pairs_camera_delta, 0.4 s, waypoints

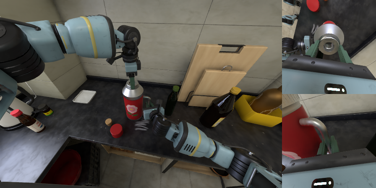R 48 63 609, -21 -41 89, 98 -15 16, 13. L -47 -60 493, 0 73 68, -15 -68 72, 62. Base. Head 3 43. Camera 569, 0 -73 -68

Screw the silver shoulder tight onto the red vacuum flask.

R: position x=-1 y=+0 z=+0 rotation rx=-0.1 ry=+0.0 rz=-0.1 grip=-13 | L: position x=+0 y=+1 z=+1 rotation rx=+0.0 ry=+30.4 rz=+28.5 grip=-10 | base forward=+0 left=+0 turn_left=+0.0 | head pan=-0.1 tilt=+0.0
